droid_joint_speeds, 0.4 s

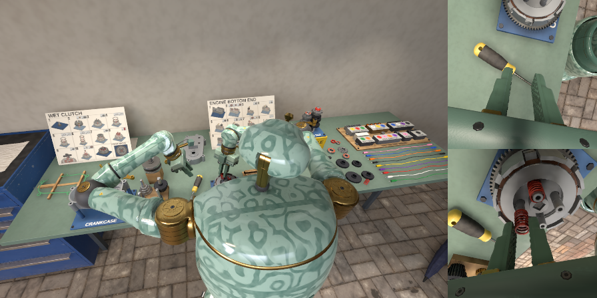R joints 102 9 -98 89 -95 86 -85, 420 59 112, -24 23 -94, -71 -71 0, 17. L joints 89 67 -72 124 133 -94 -5, 402 212 172, 1 -41 -91, -100 0 0, 25. Torso joints 303. Base. Camera -240 147 865, 74 -11 -67, -15 -99 -1

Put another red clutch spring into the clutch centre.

[-0.04, 0.00, -0.02, 0.00, -0.02, -0.04, 0.01, 1.00, 0.00, 0.00, 0.00, 0.00, 0.00, 0.00, 0.00, 0.77, 0.000, 0.000, 0.000, 0.000]
